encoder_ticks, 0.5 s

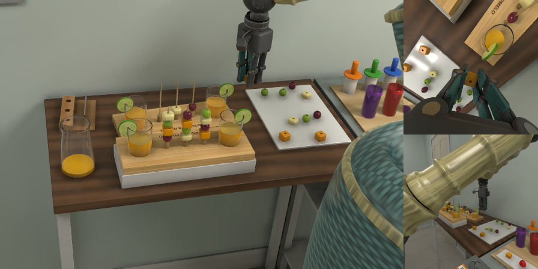R joints 136 40 43 107 -60 -70 -47, 710 -219 124, -1 -1 -100, 100 8 -1, 21. Torso joints 539. Base. Camera -300 770 955, 62 -51 -59, -60 -80 7
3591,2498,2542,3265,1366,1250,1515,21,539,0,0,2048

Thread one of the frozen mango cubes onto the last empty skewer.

3574,2365,2590,3175,1449,1247,1650,15,539,0,0,2048
